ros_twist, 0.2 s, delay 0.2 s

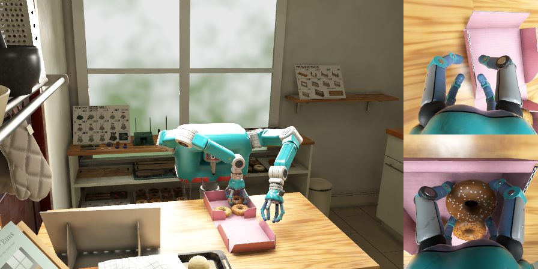R 382 65 30, 0 0 -100, 68 73 0, 82, tips 0 -47 123, 49 0 123, 0 48 123, -49 0 123. L 693 143 79, 52 -28 -81, 51 -66 56, 41, tips 0 28 123, 27 0 123, 0 -27 123, -28 0 123. Base. Camera 2160 -434 891, -95 17 -27, 17 99 2

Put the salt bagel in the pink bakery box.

right_twist: {linear: {x: 0.000, y: 0.000, z: 0.000}, angular: {x: 0.00, y: 0.00, z: 0.00}}
right_gripper: {position: 0.068}
right_thumb: {thumb_x: 0.000, thumb_y: -0.027, thumb_z: 0.003}
right_index: {index_x: 0.069, index_y: 0.000, index_z: 0.012}
right_middle: {middle_x: 0.000, middle_y: 0.070, middle_z: 0.012}
right_ring: {ring_x: -0.067, ring_y: 0.000, ring_z: 0.012}
left_twist: {linear: {x: 0.000, y: 0.000, z: 0.000}, angular: {x: 0.00, y: 0.00, z: 0.00}}
left_gripper: {position: 0.041}
left_thumb: {thumb_x: 0.000, thumb_y: 0.000, thumb_z: 0.000}
left_index: {index_x: 0.000, index_y: 0.000, index_z: 0.000}
left_middle: {middle_x: 0.000, middle_y: 0.000, middle_z: 0.000}
left_ring: {ring_x: 0.000, ring_y: 0.000, ring_z: 0.000}
cmd_vel: {linear: {x: 0.000, y: 0.000}, angular: {z: 0.00}}
